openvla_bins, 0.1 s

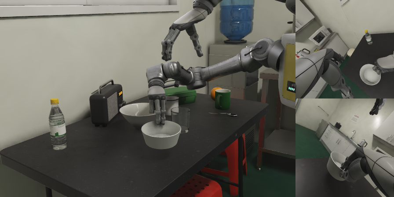R 48 86 1178, 1 99 -13, -7 -13 -99, 0, tips 17 41 134, 26 56 136, 7 56 135, -11 47 60. L 113 -143 1008, 4 96 27, 92 -14 37, 104, tips 9 10 133, 25 -112 135, 6 -113 135, -11 -113 131. Camera 509, -3 -96 -27

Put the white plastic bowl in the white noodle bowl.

125 116 140 127 130 129 0 128 128 128 128 128 128 128 128 128 128 128 128 128 128 128 128 128 128 255 128 128 128 128 128 128 128 128 128 128 128 128
